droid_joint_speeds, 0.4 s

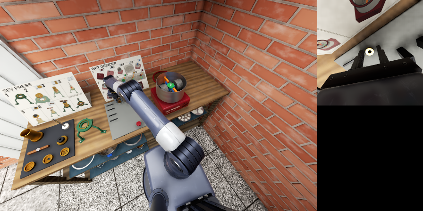R joints -25 81 27 0 73 34, 662 284 27, -1 0 -100, -16 -99 0, 40. Torso joints 541. Base. Camera 11 132 757, 55 -18 -81, -31 -95 0

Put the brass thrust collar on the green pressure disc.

[0.00, 0.02, -0.02, 0.00, 0.00, 0.00, 0.64, 0.000, 0.000, 0.000, 0.000]
